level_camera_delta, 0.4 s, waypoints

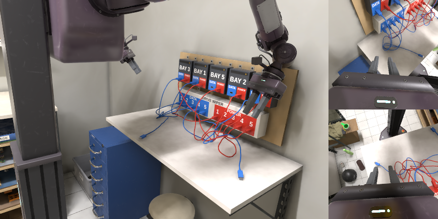R 297 245 749, -44 88 -20, -42 -1 91, 30. L -129 214 1266, 61 79 -9, -14 0 -99, 26. Base. Camera 453, 2 31 95, 100 -5 0

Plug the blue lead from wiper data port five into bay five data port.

R490524479501446497500 L500500500
